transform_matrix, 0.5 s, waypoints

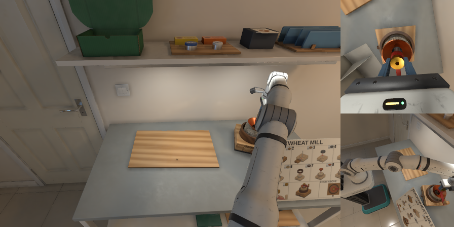R 689 -397 236, 0 -1 -100, 94 -33 1, 36. Base. Camera 10 147 784, 79 -3 -61, -3 -100 0
matrix: 0.333 0.943 0.004 0.689 0.943 -0.333 -0.010 -0.397 -0.008 0.007 -1.000 0.236; gripper: 0.036
base: 0.000 0.000 0.000

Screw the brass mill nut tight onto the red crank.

matrix: 0.333 0.943 0.000 0.687 0.943 -0.333 -0.004 -0.401 -0.004 0.001 -1.000 0.232; gripper: 0.000
